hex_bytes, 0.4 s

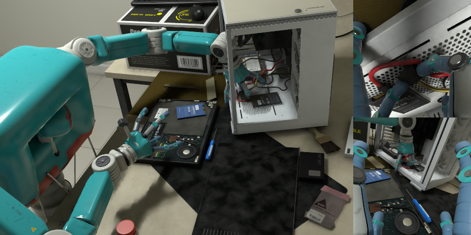R -153 789 1029, 70 -5 72, 65 48 -59, 126, tips 0 -73 123, 72 0 123, 0 72 123, -72 0 123. L 127 897 1320, 30 95 4, -24 4 97, 19, tips 0 17 110, 76 0 122, 0 -16 110, -75 0 122. Camera 936, -8 59 80, 99 14 0

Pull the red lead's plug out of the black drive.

80080080080080080000080080080080080080080080080080080080082C80386A800800800F61800800800800800800800800800800800800
